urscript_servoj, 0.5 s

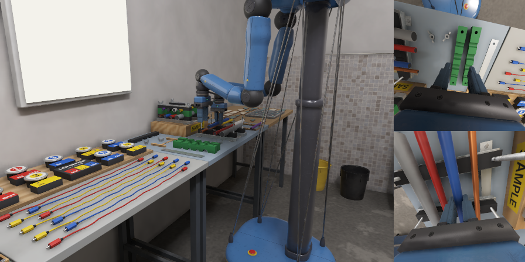R joints -8 2 95 0 -97 98, 445 -164 84, 0 -1 -100, 100 1 0, 19. L joints -15 -4 115 0 -111 15, 389 134 160, 0 0 -100, 0 100 0, 42. Torso joints 805. Base. Camera -359 1423 456, 51 -83 -23, -86 -52 -1
servoj([-0.1438, 0.0317, 1.6548, -0.0053, -1.6865, 1.7071]) # right
rq_move(204) # right
servoj([-0.2598, -0.0737, 2.0101, -0.0025, -1.9374, 0.2579]) # left
rq_move(142) # left
set_torso([0.805])
set_base([0.000, 0.000, 0.0000])

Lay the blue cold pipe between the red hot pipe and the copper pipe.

servoj([-0.1598, 0.0336, 1.6024, -0.0006, -1.6345, 1.7231]) # right
rq_move(255) # right
servoj([-0.2586, -0.0746, 2.0111, -0.0017, -1.9369, 0.2569]) # left
